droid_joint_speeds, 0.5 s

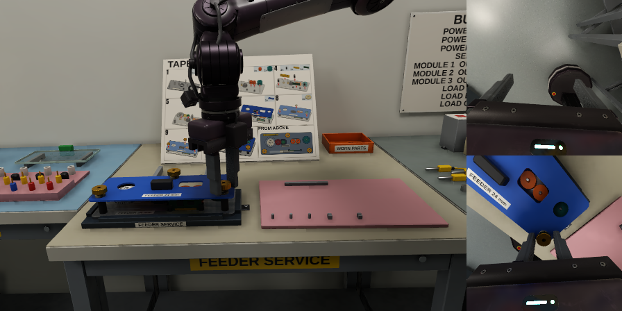R joints 41 37 -73 96 -76 -39 139, 378 -137 68, 0 0 -100, -3 -100 0, 32. L joints 74 58 -94 84 -71 -7 115, 486 356 158, 0 0 -100, 0 -100 0, 110. Torso joints 945. Base. Camera -14 278 307, 63 -71 -31, -76 -65 -4

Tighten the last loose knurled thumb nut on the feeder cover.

[0.13, 0.01, -0.17, 0.00, 0.06, 0.09, -0.76, 0.71, 0.00, 0.00, 0.00, 0.00, 0.00, 0.00, 0.00, 0.00, 0.001, 0.000, 0.000, 0.000]
